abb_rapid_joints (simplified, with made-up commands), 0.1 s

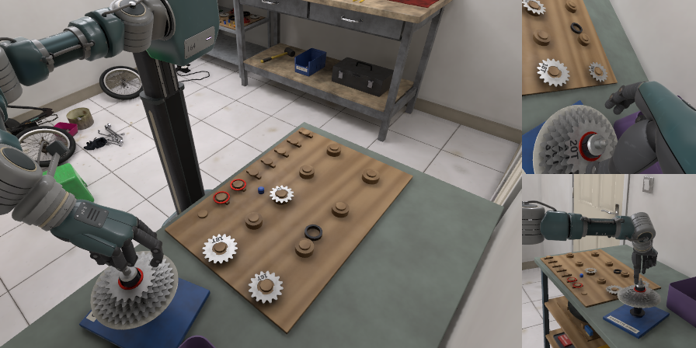R joints 63 95 -67 75 125 -65 -63, 430 -574 170, 2 -3 -100, 83 56 1, 76, tips 15 1 124, 24 93 125, 6 93 126, -10 40 66, -22 40 59. Torso joints 713. Base. Camera 815 -719 653, -42 61 -67, 84 55 -4
MoveAbsJ [62.5,95.2,-66.8,74.8,124.8,-64.7,-62.8], v10, fine, tool0;
g_MoveTo 76.3;
Set_thumb [14.6,1.3,124.5];
Set_index [23.9,92.5,125.5];
Set_middle [6.5,92.7,125.6];
Set_ring [-9.8,39.9,65.7];
Set_little [-21.5,39.5,59.2];
Set_torso [713.2];
Set_base [0.0,0.0,0.0];

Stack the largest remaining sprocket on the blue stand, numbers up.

MoveAbsJ [63.0,96.1,-64.4,83.4,121.3,-62.9,-53.8], v400, fine, tool0;
g_MoveTo 92.2;
Set_thumb [14.8,-7.2,124.3];
Set_index [23.9,100.0,126.0];
Set_middle [6.4,100.7,125.5];
Set_ring [-9.9,40.0,65.5];
Set_little [-21.4,39.5,59.2];
Set_base [-0.1,0.0,0.0];
